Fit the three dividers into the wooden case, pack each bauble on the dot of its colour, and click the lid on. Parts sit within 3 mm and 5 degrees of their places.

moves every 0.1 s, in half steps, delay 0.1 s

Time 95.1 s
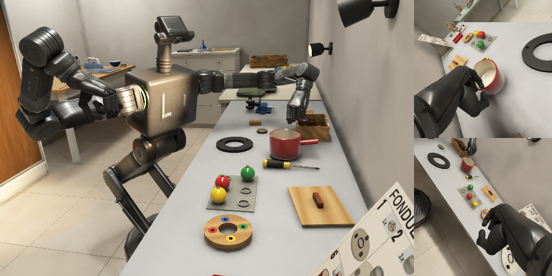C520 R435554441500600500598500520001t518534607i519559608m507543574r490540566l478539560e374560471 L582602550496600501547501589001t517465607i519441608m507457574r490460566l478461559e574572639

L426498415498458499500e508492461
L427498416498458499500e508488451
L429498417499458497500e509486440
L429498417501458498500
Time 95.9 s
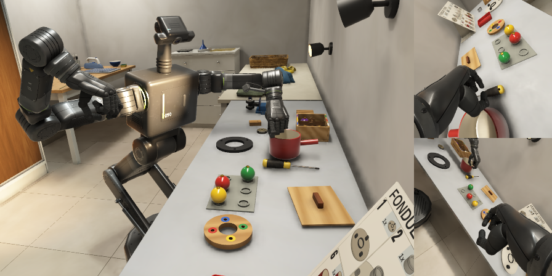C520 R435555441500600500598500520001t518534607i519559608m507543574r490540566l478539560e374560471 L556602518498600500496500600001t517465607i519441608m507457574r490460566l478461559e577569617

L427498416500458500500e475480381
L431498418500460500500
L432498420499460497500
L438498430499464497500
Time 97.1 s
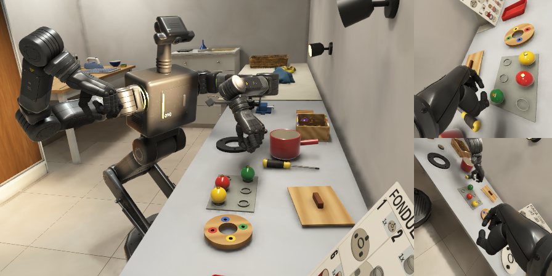C520 R435554441500600500598500521001t518534607i519559608m507543574r490540566l478539560e374560471 L532602489500600500450500586001t517465607i519441608m507457574r490460566l478461559e563564577

L504550502e501522503
L503536504
L499534502i500499500
L499540502
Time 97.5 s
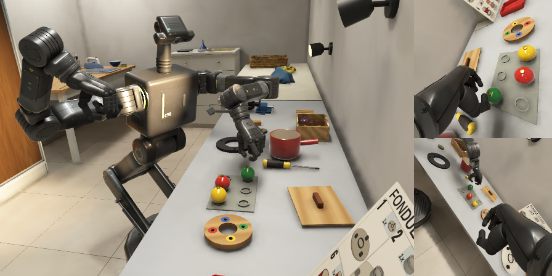C520 R435554441500600500598500520001t518534607i519559608m507543574r490540566l478539560e374560471 L533610488500600500450500586009t517471606i518436607m507457574r490460566l478461559e564567577

L499536502
L499526502
L501512503
hold
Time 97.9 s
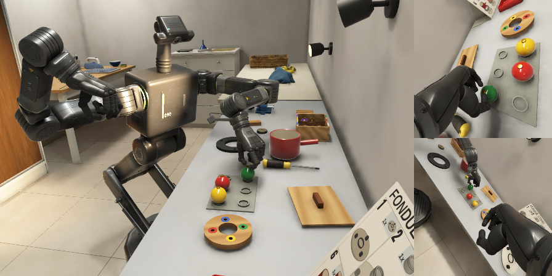C520 R435555441500600500598500520001t518534607i519559608m507543574r490540566l478539560e374560471 L533617488500600500450500586009t517471606i518436607m507457574r490460566l478461559e564571577

hold
hold
Lt500495500i500504501
hold
Li500505500
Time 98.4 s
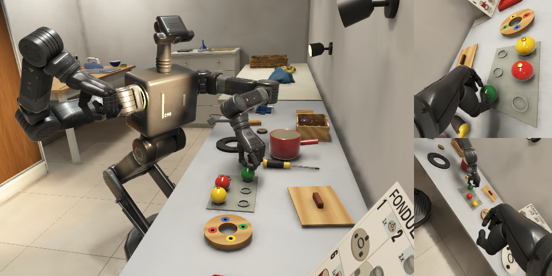C520 R435554441500600500598500520001t518534607i519559608m507543574r490540566l478539560e374560471 L533618488500600500450500586006t517469606i518438608m507457574r490460566l478461559e564572577

Lt500498500i501506500
hold
Lt500498500i501505500
Lt500503500i500505500
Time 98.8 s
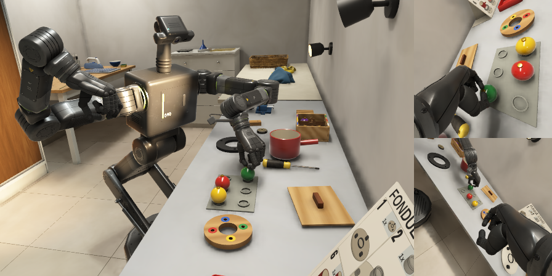C520 R435554441500600500598500520001t518534607i519559608m507543574r490540566l478539560e374560471 L533617488500600500450500586001t517466607i519444608m507457574r490460566l478461559e564572577

L498500504t500500499i500502499
Lt501497498i501503498m500500497r500500497l501499498
Lt501495498i501501498
L500496504t500495498i500503498m500500497r500500497l501500497
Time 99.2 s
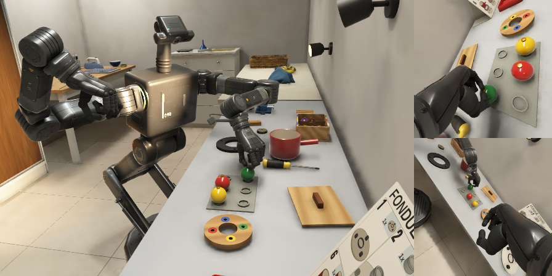C520 R435555441500600500598500520001t518534607i519559608m507543574r490540566l478539560e374560471 L533617488500600500450500586000t518466606i519445608m507457573r490460564l479461558e564572577

L500490504i500504498m500500497r500500497l500500498
L501480503t500497499m500500497r500500497l500500498
L499474502m500500497r500500497l500500498
L499464502t500498499i500503499m500500497r500499498l500499498
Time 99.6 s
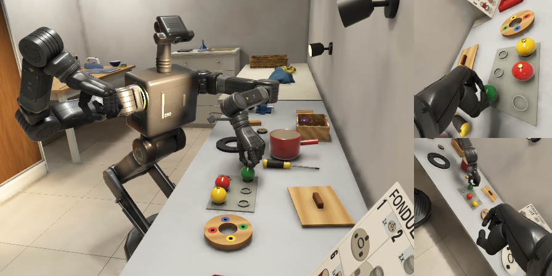C520 R435554441500600500598500520001t518534607i519559608m507543574r490540566l478539560e374560471 L533615489500600500450500586000t517466606i519445608m507457568r490460560l479460555e564571577

L499452502m500499498e498470495
L501434503m500499500e499460497
L505414509500498500500t500497499r500499501l500500501e500452500
L516408526500492500500e505452512
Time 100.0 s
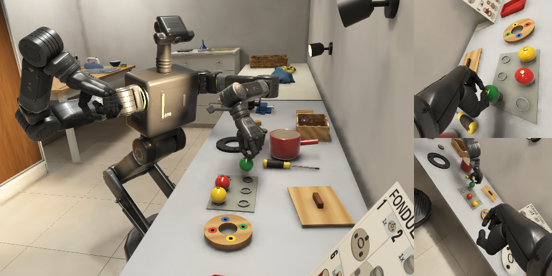C520 R435554441500600500598500520001t518534607i519559608m507543574r490540566l478539560e374560471 L533606489500600500450500586000t517465606i519446608m507456567r490459559l478459554e564566577

L540418551500482500500e518458536
L559444575500472500500e528470556
L574470591500466500500e533486569
L575490597500466500500e535498579
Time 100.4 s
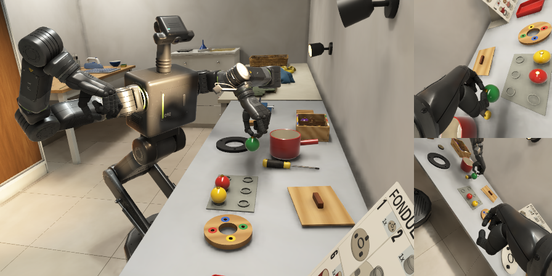C520 R435554441500600500598500520001t518534607i519559608m507543574r490540566l478539560e374560471 L543592501500600500436500577000t517465606i519446608m507456567r490459560l478459555e569558587

L577498598500464500500i501503499e531502582
L577500598500464500500t501497499r500500499e526502584
L577498598502464501500t501496498i501504498m500500499l501500499e522504584
L576498599502464501500i501505498r500499498e516502586
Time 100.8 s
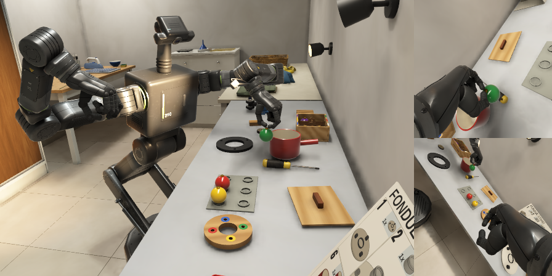C520 R435554441500600500598500520001t518534607i519559608m507543574r490540566l478539560e374560471 L558591520500600499420500560000t518465606i519446608m507456567r490459560l478460555e575558604

L576500599502464501500m500500498l500499498
L577498598501464498500t500496498
L577498598501464498500t500497500i500502499l500500499
L575498597500466500500i500502499r499500499
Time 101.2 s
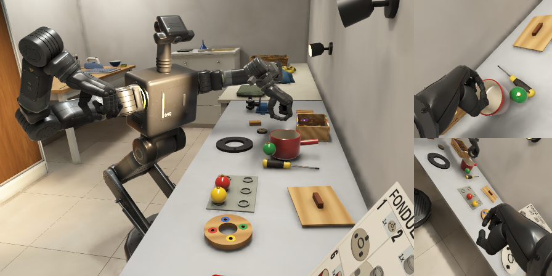C520 R435554441500600500598500520001t518534607i519559608m507543574r490540566l478539560e374560471 L571592536500600500409500541000t518462605i520450607m507456565r490458558l478459553e576559618

L577498598500464500500e495502584
L576500599500464500500t500497499i500503499m500500499e489500582
L570498590501466498500
L545498558t500498499i500502499
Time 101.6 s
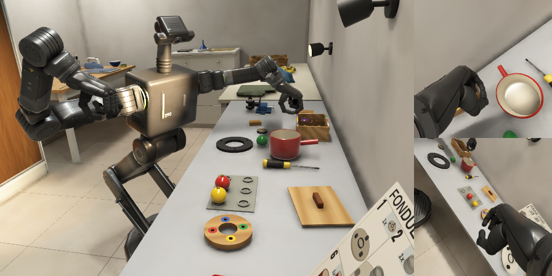C520 R435554441500600500598500520001t518534607i519559608m507543574r490540566l478539560e374560471 L588592557500600499401500516000t518461606i519450607m507456564r490458558l478459552e575560638

Lm500500501r500500501l500500501
L501498503m500500502r500500502
L498498499500500500500m500500503r500501502l501501502
L499498502t500498500
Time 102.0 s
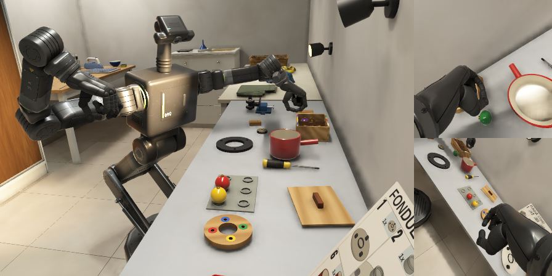C520 R435555441500600500598500520001t518534607i519559608m507543574r490540566l478539560e374560471 L590592560501600500401501513000t518461606i519450607m507456566r490458559l478459553e574561640

hold
hold
Li500501499
hold
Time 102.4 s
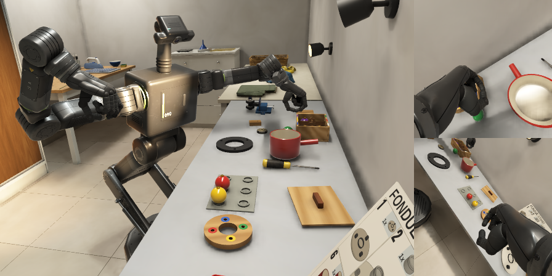C520 R435554441500600500598500520001t518534607i519559608m507543574r490540566l478539560e374560471 L590592560500600500401500512000t517461606i519450608m507456567r490459560l479460554e574561640

Lt500499499
hold
hold
hold
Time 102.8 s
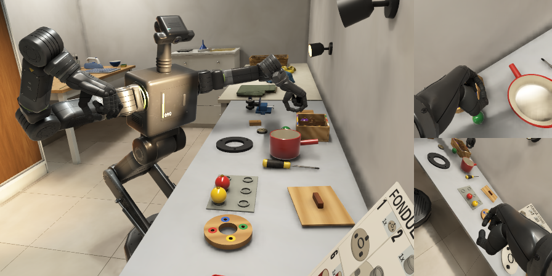C520 R435554441500600500598500520001t518534607i519559608m507543574r490540566l478539560e374560471 L590592560500600500401500512000t517461606i519449608m507456567r490459560l479460554e574561640

Lt500498500i500501500m499500501
Lt501503506i498493510m499502509r500500501
Lt500522517i498475518m498494533r500500502l500500501
Lt497540518i501457516m498468551l500500502
Lt499540510i503459506m498446545r500500502
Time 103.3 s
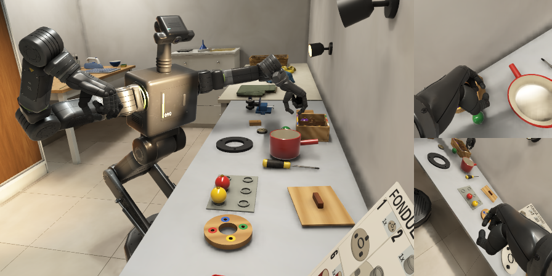C520 R435554441500600500598500520001t518534607i519559608m507543574r490540566l478539560e374560471 L590592559500600500401500512032t517483623i517422627m505449604r490459562l478460556e574561640

Lt500526501i505476499m501447522r500500502l500500502
Lt499513498i505488497m503469504r500500502
Lt499507498m502486499r500500502l500500502
Lr500500502
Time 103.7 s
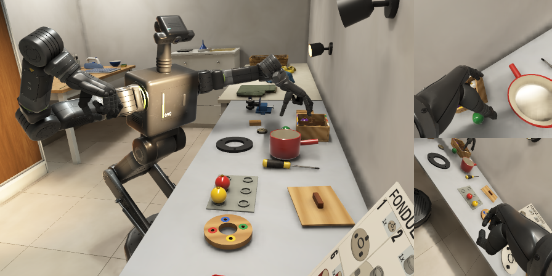C520 R435554441500600500598500520001t518534607i519559608m507543574r490540566l478539560e374560471 L590592559500600500401500512096t516510624i523396625m506398626r490459564l478460558e574561640

Ll501500501
Lr500501501 B499498501
Lr500501501l501501501 B496490505
B492478511
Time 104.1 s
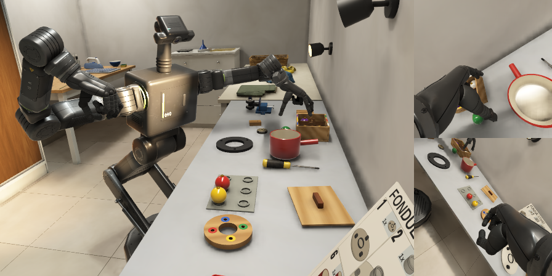C520 R435554441500600500598500521001t518534607i519559608m507543574r490540566l478539560e374560471 L590592560500600500401500512096t516512623i524394624m506394625r490459566l479460559e574561640

B487464518
B483453523
B480445527
B479443528
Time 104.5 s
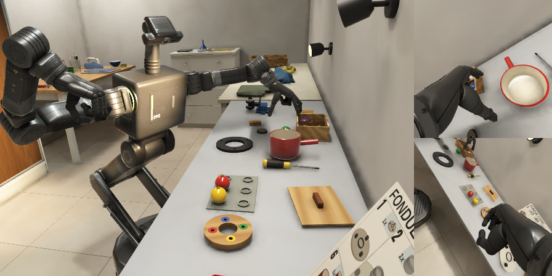C520 R428554433500600500596500526001t518534607i519559608m507543574r490540566l478539560e367560461 L576592560500600500400500507096t516512623i524394624m506394625r490460566l479461560e559561639

B479442529
B480445527
B482451524
B485461520
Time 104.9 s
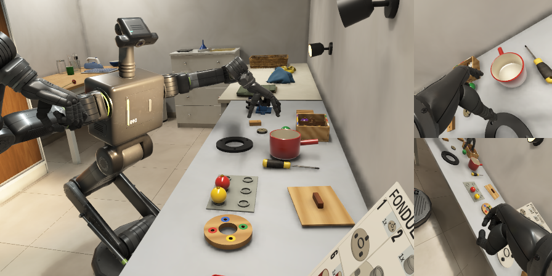C520 R417555418500600500594500535001t518534607i519559608m507543574r490540566l478539560e353560439 L552592559501600500400501498096t516512623i524394624m506394625r490460566l479461560e525561636

B490473514
B495486507
hold
hold
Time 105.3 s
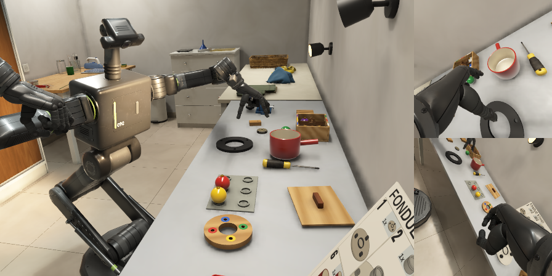C520 R414554414500600500593500537001t518534607i519559608m507543574r490540566l478539560e350560433 L546591558501600500400501495096t516512623i524394624m506394625r490460566l479461560e517561635

hold
hold
hold
hold
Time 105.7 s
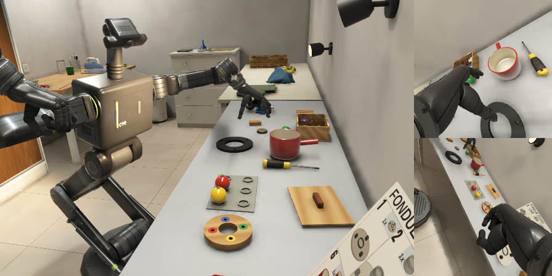C520 R415554414500600500593500537001t518534607i519559608m507543574r490540566l478539560e350560433 L547592558500600500400500495096t516512623i524394624m506394625r490460566l479461560e517561635

hold
hold
L528498507500494500500t499492501i500503501m500503500
L559498511500486500500t499486501i500509501m500509500
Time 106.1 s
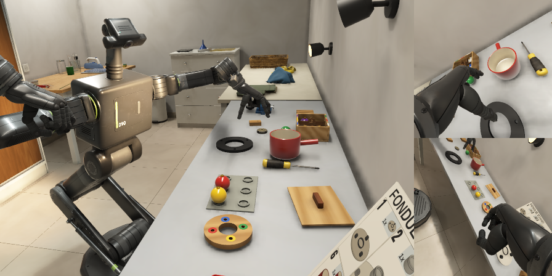C520 R414554414500600500593500537001t518534607i519559608m507543574r490540566l478539560e350560433 L547592558500600500400500495096t516512623i524394624m506394625r490460566l479461560e517561635

L591498515500480500500t500485501i500511501m500512500
L605500518500478500500t500488500i500511500m500512500
L615500520500474500500t500494500i500510500m500512500
L616500523500472500500t500495500i500501500m500502500
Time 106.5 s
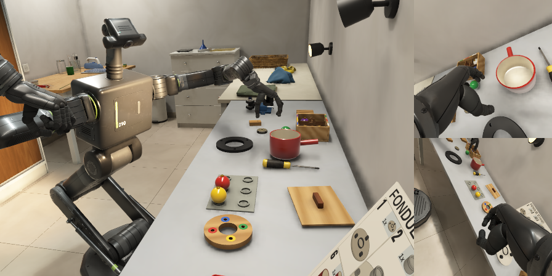C520 R415554414500600500593500537001t518534607i519559608m507543574r490540566l478539560e350560433 L567592561500600500402500479068t515494624i524410626m506410625r490460566l479461560e519561630

L615498529500468500500t500491500i500502500m500503500r500500498l500499498e513492455
L612498534499466497500t500499500i500503500m500503500r501500500l500499500e513488451
L604498542499462497500i500503500r500500501l500500501
L593500547501460498500t500503500i500499500m500501500r500500501
